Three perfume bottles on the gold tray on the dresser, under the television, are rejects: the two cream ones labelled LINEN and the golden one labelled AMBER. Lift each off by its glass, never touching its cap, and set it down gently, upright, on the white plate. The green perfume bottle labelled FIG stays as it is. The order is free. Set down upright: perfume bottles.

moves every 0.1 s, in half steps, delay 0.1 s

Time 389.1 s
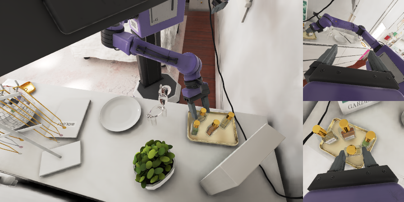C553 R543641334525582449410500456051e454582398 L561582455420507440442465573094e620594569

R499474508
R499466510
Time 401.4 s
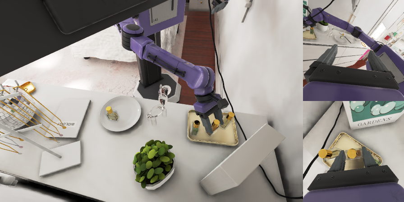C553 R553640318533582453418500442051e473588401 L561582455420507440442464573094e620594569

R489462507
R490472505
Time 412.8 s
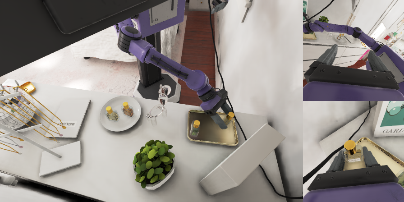C553 R570645326558557442429500430056e470590400 L561582455420507440442465573094e620594569

R492466506
R491462508
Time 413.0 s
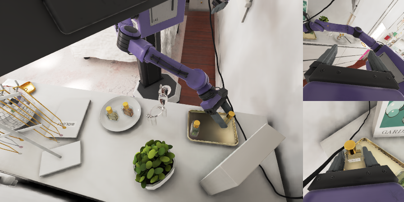C553 R570643326558557442429500430056e469589400 L561582455420507440442464573094e620594569

R491466508
hold
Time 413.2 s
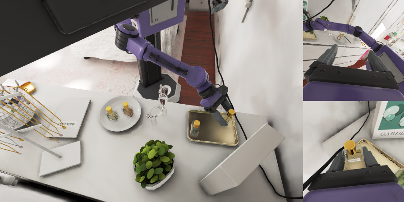C553 R569640326558557442429500430056e468587399 L561582455420507440442465573094e620594569

hold
hold
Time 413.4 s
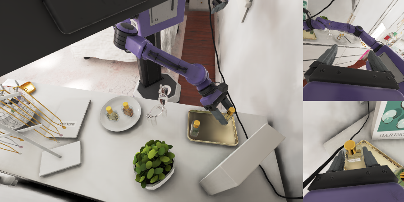C553 R569638327558557442429500430056e467586399 L561582455420507440442465573094e620594569

hold
R484500516
R467502536500498500500
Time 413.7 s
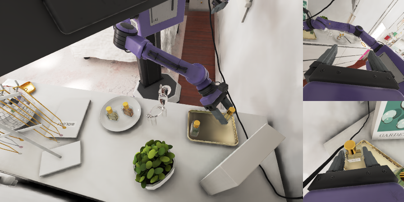C553 R569638327558557442429500430056e467586399 L561582455420507440442465573094e620594569

R448502557
R432502573500496500500
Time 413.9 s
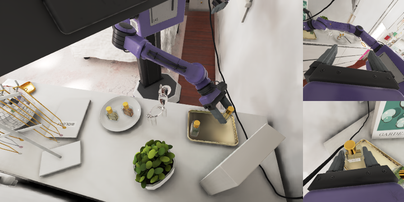C553 R568638329558557442429500430056e464585399 L561582455420507440442464573094e620594569

R420504585e387490497
R410506597500494500500e377494504
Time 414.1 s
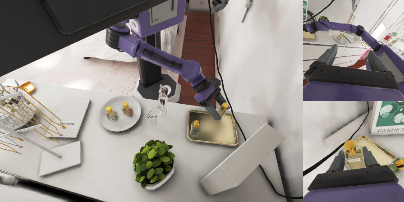C553 R563638334558557442430500429056e457583398 L561582455420507440442464573094e620594569

R401506603
R394506604501494498500
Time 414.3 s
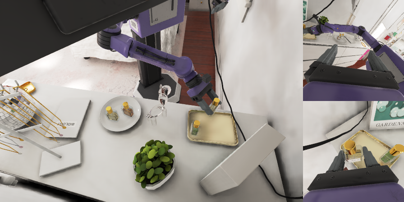C553 R556638341559557443430500428056e448583398 L561582455420507440442465573094e620594570

R389506603
R382508596
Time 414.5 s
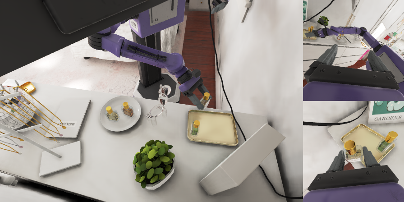C553 R548638349559557443431500427056e438583399 L561582455420507440442464573094e620594570

R377510588502498501500
R370510577
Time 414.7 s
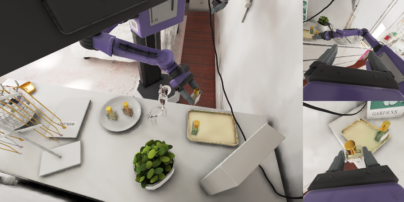C553 R539639356560557444432500427056e427583402 L561582455420507440442465573094e620594570

R364508563
R359508547500502500500
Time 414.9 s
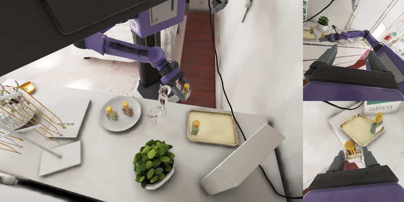C553 R529639363560557444432500426056e417585407 L561582455420507440442465573094e620594570

R353506526500504500500
R350504508500508500500
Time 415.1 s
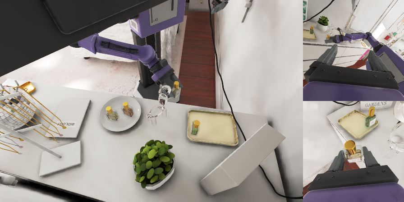C553 R518640367560557444432500426056e406587414 L561582455420507440442465573094e620594569

R351500492500512500500
R355498480500516500500
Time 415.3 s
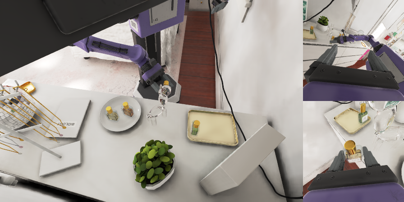C553 R507640368559557443431500428056e396590423 L561582455420507440442465573094e620594569

R362496472500520500500
R368494466500524500500e454522603
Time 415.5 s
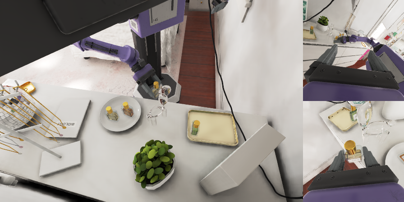C553 R495639367557557441428500430056e389594434 L561582455420507440442465573094e620594569

R376494466500526500500e467516588
R380492467500528500500
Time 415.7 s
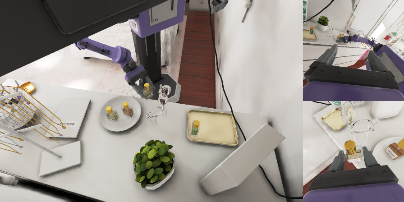C553 R485639364554557438424500434056e385597442 L561582455420507440442465573094e620594570

R388492470500532500500
R395492472500534500500
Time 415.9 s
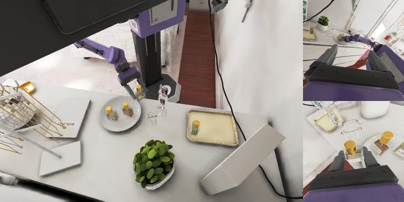C553 R476638362549557434420500440056e383598449 L561582455420507440442465573094e620594569

R403494475500538500500
R409494477500542500500
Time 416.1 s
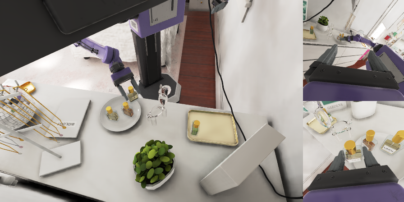C553 R467637360543557430415500447056e381599454 L561582455420507440442465573094e620594569

R418500482500546500500
R427506485500546500500
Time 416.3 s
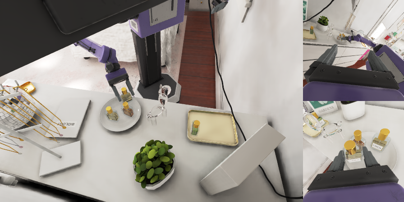C553 R460637358536557426410501457056e381600457 L561582455420507440442465573094e620594569

R447520489500538500500
R465532493499528502500
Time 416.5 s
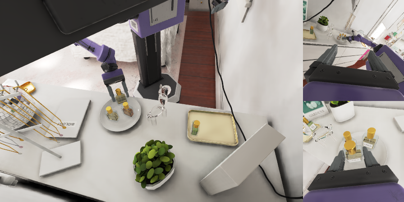C553 R454637356526557423405501468056e381601459 L561582455420507440442465573094e620594569

R482536496
R492536499
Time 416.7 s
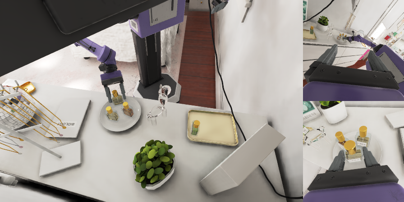C553 R450639356519558420403501477056e381602459 L561582455420507440442465573094e620594569

R497530501
R497524501
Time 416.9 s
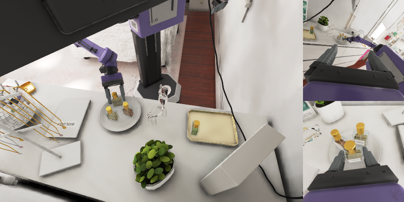C553 R450641355516557420402500480056e381602458 L561582455420507440442465573094e620594569

R498516499
R500512500
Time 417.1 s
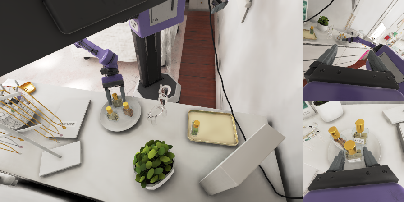C553 R449643355516557420402500480056e381603458 L561582455420507440442465573094e620594569

hold
hold
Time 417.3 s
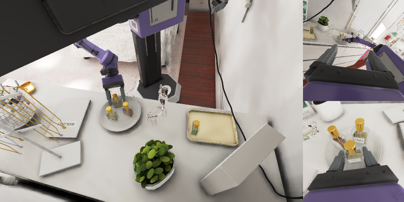C553 R449644355516557420402500480056e381603458 L561582455420507440442465573094e620594569

hold
R500502500500500500500
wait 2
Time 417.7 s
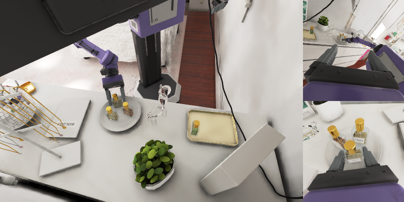C553 R449644355516557419402500480056e381603458 L561582455420507440442465573094e620594569

hold
R500504500500500500514
hold
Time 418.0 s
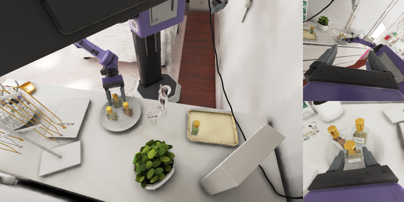C553 R449644355516557419402500480056e381603458 L561582455420507440442465573094e620594569

R500506500
hold
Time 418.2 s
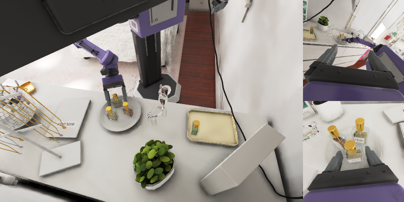C553 R450644355516557419402500480070e381603458 L561582455420507440442465573094e620594569

hold
hold
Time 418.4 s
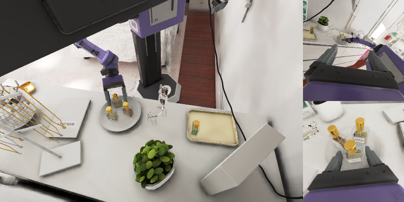C553 R450644355516557419402500480070e381603458 L561582455420507440442465573094e620594569

R497502501
R497488501
R497468503
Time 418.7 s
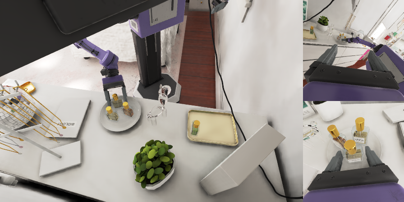C553 R450645355516557419402500480070e381603458 L561582455420507440442465573094e620594569

R494442504500502500500
R488422505502504501524
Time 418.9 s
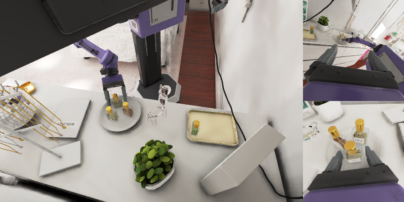C553 R449643355516557419402500480070e381603458 L561582455420507440442465573094e620594569

R474406502500512500500
R456396498500520500500
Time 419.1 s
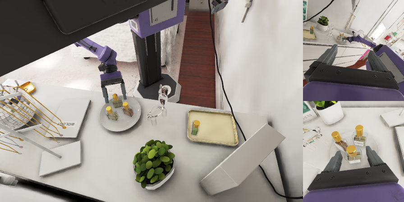C553 R449637356516557419402500481090e381602459 L561582455420507440442465573094e620594569

R443398494500526500500
R433408493500530500500
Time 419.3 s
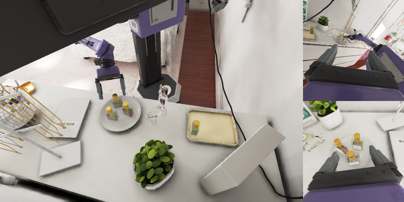C553 R446629356512557419401500485094e380602460 L561582455420507440442465573094e620594569

R432426490500530500500
R436442490501530498500
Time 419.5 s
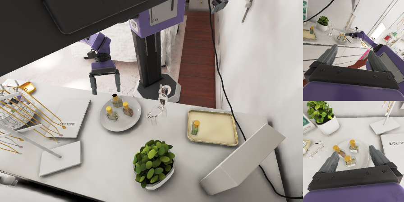C553 R441621355506557418400500492094e380602461 L561582455420507440442465573094e620594569

R454462491500522500500
hold
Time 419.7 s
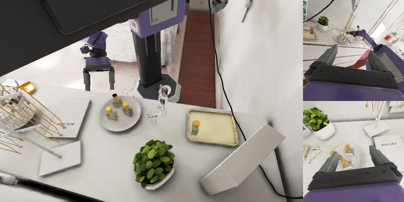C553 R436616355500557418400500501094e380601461 L561582455420507440442465573094e620594569

hold
R496500499500502500500
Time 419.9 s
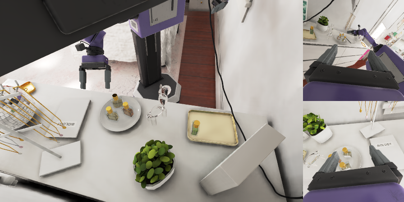C553 R433613354496557418400500505094e380601460 L561582455420507440442465573094e620594569

hold
hold
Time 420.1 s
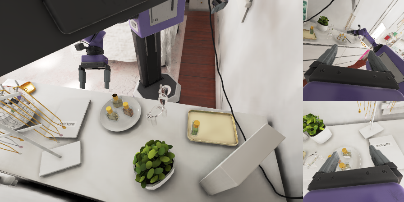C553 R433613354495557418400500506094e380601460 L561582455420507440442465573094e620594569

hold
hold
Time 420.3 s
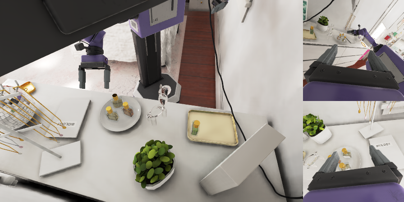C553 R433613354495557418400500506094e380601460 L561582455420507440442465573094e620594569

hold
hold
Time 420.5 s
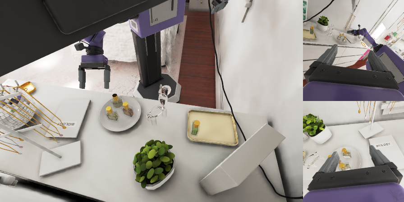C553 R433613354495557418400500506094e380601460 L561582455420507440442465573094e620594569

hold
hold
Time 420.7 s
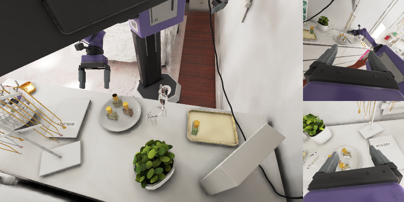C553 R433613354495557418400500506094e380601460 L561582455420507440442465573094e620594569

done
